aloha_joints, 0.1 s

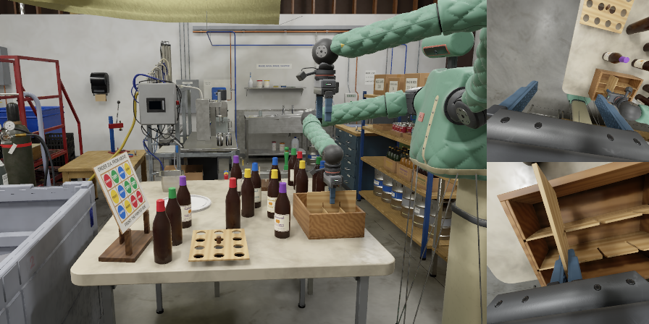R joints 80 22 -102 113 -105 79 -90, 593 80 142, -1 0 -100, 4 -100 0, 4. L joints -30 130 30 105 122 -76 32, 726 419 546, 0 0 -100, 0 -100 0, 110. Torso joints 928. Base. Camera 1053 1752 667, -4 -98 -20, -100 4 -1
[-0.516, 2.269, 0.531, 1.830, 2.125, -1.334, 0.554, 1.00, 1.392, 0.387, -1.782, 1.969, -1.831, 1.380, -1.562, 0.03, 0.928, 0.000, 0.000, 0.000]

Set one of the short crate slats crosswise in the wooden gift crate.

[-0.517, 2.270, 0.531, 1.828, 2.126, -1.334, 0.553, 1.00, 1.358, 0.379, -1.811, 1.948, -1.882, 1.357, -1.558, 0.00, 0.928, 0.000, 0.000, 0.000]
